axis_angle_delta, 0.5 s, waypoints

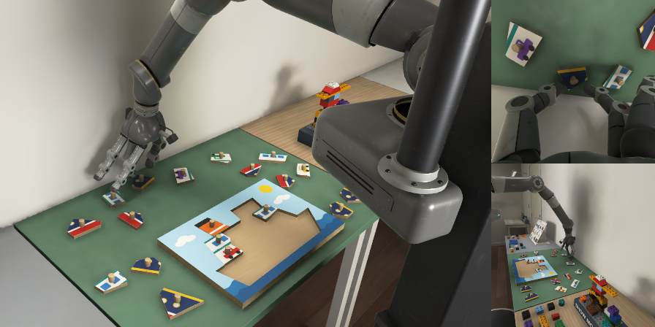R 674 311 59, 12 6 -99, -46 89 0, 38, tips 0 -32 176, 30 122 159, 0 30 178, -30 121 160. Base. Camera -436 630 782, 74 -43 -52, -45 -89 9

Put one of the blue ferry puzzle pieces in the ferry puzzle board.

position: 0.0 0.0 -2.2; gripper: 2.0; thumb: 0.0 0.9 0.0; index: 0.0 0.3 -0.2; middle: 0.0 -0.9 0.0; ring: 0.0 0.3 -0.3
base: 0.0 0.0 0.0
